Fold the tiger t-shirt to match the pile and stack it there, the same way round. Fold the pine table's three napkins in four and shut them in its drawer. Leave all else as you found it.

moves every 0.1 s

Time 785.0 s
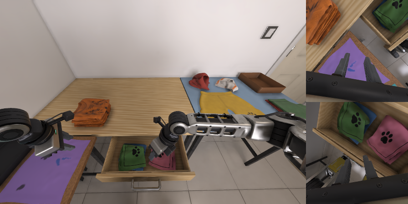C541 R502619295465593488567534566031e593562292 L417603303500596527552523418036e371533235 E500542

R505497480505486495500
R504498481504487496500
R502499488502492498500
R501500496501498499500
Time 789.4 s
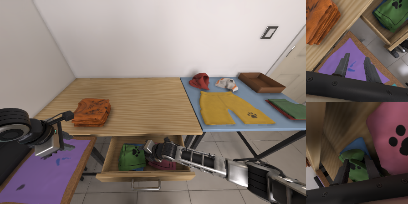C541 R485651316438572532564569466037e583592269 L417603303500596527552523418036e371533235 E500542

R491501504
R491500504500501500500
R495500503
hold
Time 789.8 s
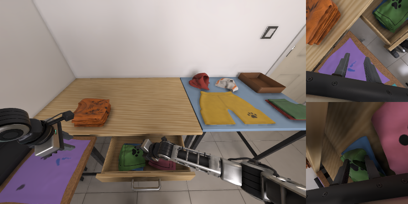C541 R482651317439572533563569466037e579593270 L417603303500596527552523418036e371533235 E500542

hold
hold
R501501503500502500500
R501501506500504500500
R501500507500505500500
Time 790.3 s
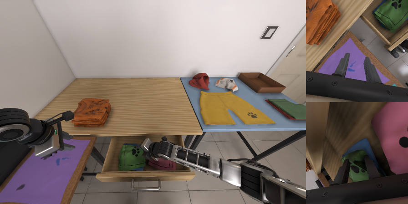C541 R482651319440572535562569463037e578594269 L417603303500596527552523418036e371533235 E500542

R502500507500506500500
R502500507500506500500
R501500507500505500500
R502499508500505500500
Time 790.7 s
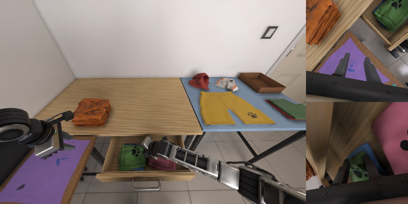C541 R483651322443572540558569458037e577595268 L417603303500596526552523418036e371533235 E500542

R503500508500505500500
R504500508500506500500
R504500507500506500500
R504499506500505500500
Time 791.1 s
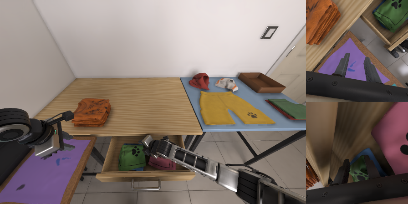C541 R485651325447572544555569453037e575596266 L417603303500596527552523418036e371533235 E500542

R505499505501505500500
R507499503
R509498500500501500500
R511496499
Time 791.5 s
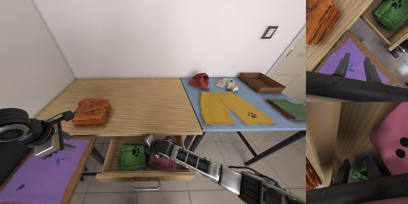C541 R488650326448572547553570451037e576597264 L417603303500596526552523418036e371533235 E500542

R512495497e514495500
R513493495
R512491494500500499500
R511490493498498497500
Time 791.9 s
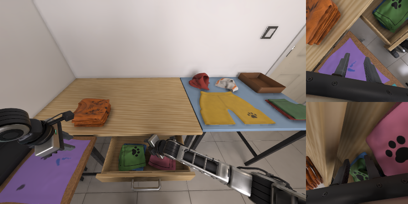C541 R493647324449573546554569451037e583595263 L417603303500596527552523418036e371533235 E500542

R509489493496497495500
R508487492495496494500
R507485491495496494500
R507483491495496494500
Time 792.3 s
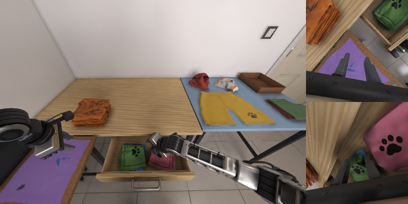C541 R497641320453580538562560450037e587592267 L417603303500596526552523418036e371533235 E500542

R505483491495496495500
R503489495
R502496499499499499500
hold
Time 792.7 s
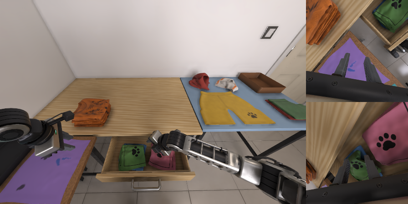C541 R498637318455583534566556450037e588589269 L417603303500596526552523418036e371533235 E500542

hold
R498506497501499502492
R497511493503497504483
R497513492504495505500e507501492
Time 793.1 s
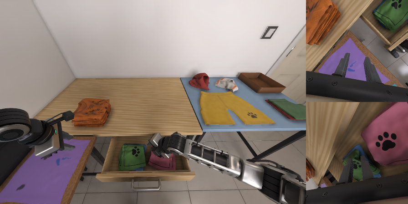C541 R497640316451580534565560454020e589590267 L417603303500596527552523418036e371533235 E500542

R496512494504495506490
R495512496503496506500
R494513496503496505491
R493512497504495505500
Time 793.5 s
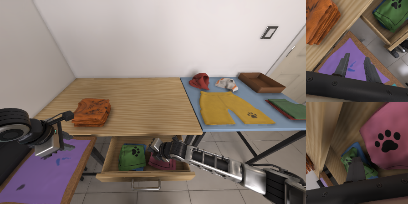C541 R495645315442574535563567461000e591591265 L417603303500596527552523418036e371533235 E500542

R493513498503495505500
R493514499502497503500
R492515501
R491514502
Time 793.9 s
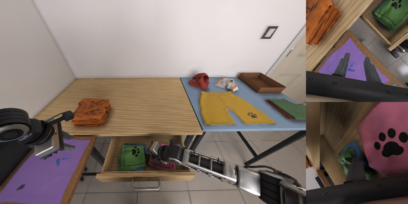C541 R492651315438571534562571466000e588592264 L417603303500596527552523418036e371533235 E500542

R490511503
R489507504500501500500
R487504505500502500500
R488502506500503500500
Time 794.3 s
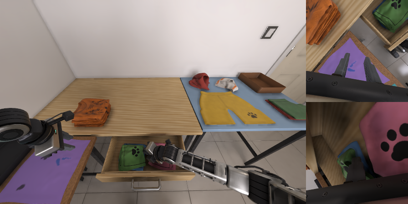C541 R486654317439571535561571465000e582595265 L417603303500596527552523418036e371533235 E500542

R491501507500504500500
R495500508500507500500
R498499508500510500500e489507491
R500500508500512500500
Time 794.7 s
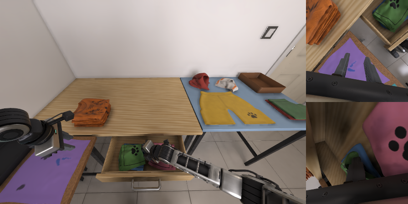C541 R484654320443571542556571458000e577598262 L417603303500596527552523418036e371533235 E500542

R500500509500512500500
R501501509500512500500
R501500509500512500500
R501500508500512500500
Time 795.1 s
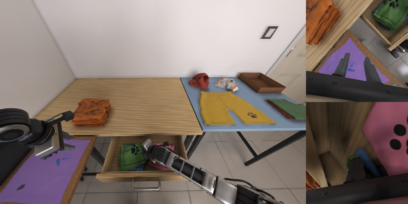C541 R485654324452571552548571448000e571601256 L417603303500596526552523418036e371533235 E500542

R500500508500511500500
R500500508500511500500
R501500508500511500500
R501500507500510500500
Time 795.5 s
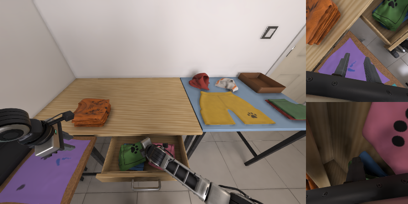C541 R485654327461571559538571441000e564604252 L417603303500596526552523418036e371533236 E500542

R501500506500510499500e486502495
R501500505500510499500e486502494
R502499504501510500500e487502493
R504499501
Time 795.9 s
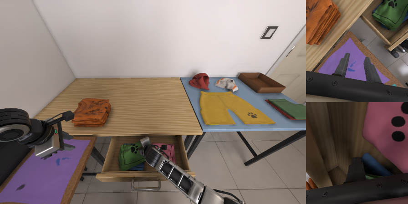C541 R486654329470571564530571436000e558604249 L417603303500596526552523418036e371533236 E500542

R508500499500502500500
R512499500
R514498499
R514497497500499500500
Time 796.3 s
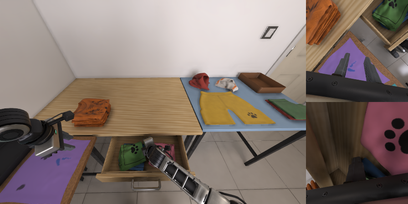C541 R491654329470571564529571436000e561605247 L417603303500596527552523418036e371533235 E500542

R512495495500498500500
R511492493500497500500
R510490492
R508489491497498498500
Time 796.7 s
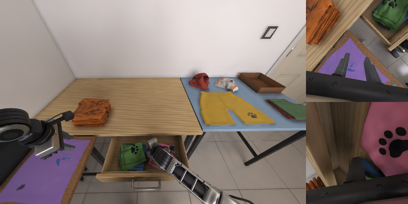C541 R496650325468571563532570436000e568604245 L417603303500596527552523418036e371533235 E500542

R507489490494497497500
R507488489493496496500
R506486488493497496500e511497508
R505485488494497496500
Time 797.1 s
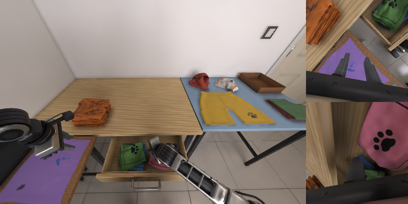C541 R498644320470579554539562431000e573603248 L417603303500596526552523418036e371533235 E500542

R504485488494497497500
R503490493496498498500
R501497498
hold
hold
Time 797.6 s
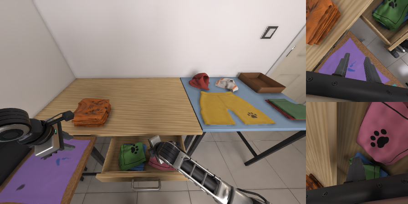C541 R499641318470582549542557430000e574602249 L417603303500596527552523418036e371533235 E500542

R497500500501495501510
R495501501502490502517
R494502501503488503500
R493502501503488503508
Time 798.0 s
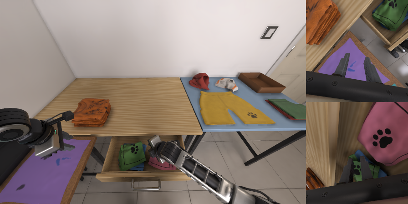C541 R498641318463580547549560437017e577601250 L417603303500596527552523418036e371533235 E500542

R492502500502488503500
R492503500502488503509
R492504501503489503500
R491505500503489503508
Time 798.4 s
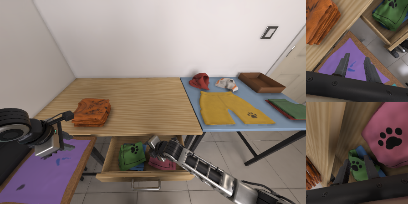C541 R494643318451576543556565449034e580599254 L417603303500596527552523418036e371533235 E500542

R490506499503488502500
R490506500502488502500
R491510500501493502500
R491514501e494500505
